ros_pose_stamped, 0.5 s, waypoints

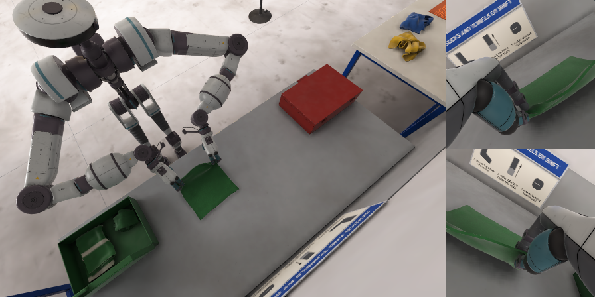R 600 -32 904, 33 10 -94, 94 8 34, 0, tips 19 48 154, 31 63 155, 5 63 154. L 603 190 899, 34 -10 -94, -93 10 -35, 0, tips 22 -40 152, 30 -61 154, 5 -56 153. Base. Camera 1030 34 1988, -38 20 -90, 59 80 -7
right_pose: {position: {x: 0.6005, y: -0.0324, z: 0.9039}, orientation: {x: 0.660, y: 0.731, z: 0.150, w: 0.091}}
right_gripper: {position: 0.0000}
right_thumb: {thumb_x: 0.0191, thumb_y: 0.0484, thumb_z: 0.1540}
right_index: {index_x: 0.0308, index_y: 0.0628, index_z: 0.1549}
right_middle: {middle_x: 0.0055, middle_y: 0.0631, middle_z: 0.1544}
left_pose: {position: {x: 0.6028, y: 0.1897, z: 0.8992}, orientation: {x: -0.654, y: 0.735, z: -0.151, w: 0.096}}
left_gripper: {position: 0.0000}
left_thumb: {thumb_x: 0.0215, thumb_y: -0.0402, thumb_z: 0.1523}
left_index: {index_x: 0.0298, index_y: -0.0607, index_z: 0.1541}
left_middle: {middle_x: 0.0047, middle_y: -0.0564, middle_z: 0.1525}
base: {forward: 0.0000, left: 0.0000, turn_left: 0.000}

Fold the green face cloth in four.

right_pose: {position: {x: 0.6186, y: -0.0327, z: 0.9121}, orientation: {x: 0.665, y: 0.734, z: 0.119, w: 0.064}}
right_thumb: {thumb_x: 0.0255, thumb_y: 0.0835, thumb_z: 0.1388}
right_index: {index_x: 0.0285, index_y: 0.0406, index_z: 0.1447}
right_middle: {middle_x: 0.0066, middle_y: 0.0524, middle_z: 0.1490}
left_pose: {position: {x: 0.6193, y: 0.1900, z: 0.9092}, orientation: {x: -0.656, y: 0.742, z: -0.123, w: 0.069}}
left_thumb: {thumb_x: 0.0243, thumb_y: -0.0688, thumb_z: 0.1417}
left_index: {index_x: 0.0284, index_y: -0.0402, index_z: 0.1441}
left_middle: {middle_x: 0.0064, middle_y: -0.0502, middle_z: 0.1491}
base: {forward: 0.0000, left: 0.0001, turn_left: 0.000}
